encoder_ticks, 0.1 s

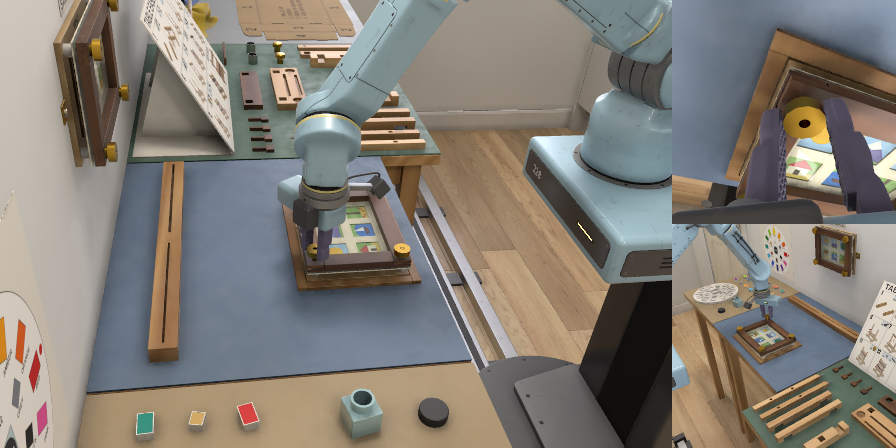R joints -20 52 -10 98 6 35 -43, 584 118 61, 0 0 -100, 56 -83 0, 24. Torso joints 585. Base. Camera 718 887 640, -16 -81 -56, -99 16 6
1826,2645,1934,3168,2122,2446,1557,24,585,0,0,2048

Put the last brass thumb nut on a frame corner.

1825,2650,1935,3170,2123,2433,1558,18,585,0,0,2048
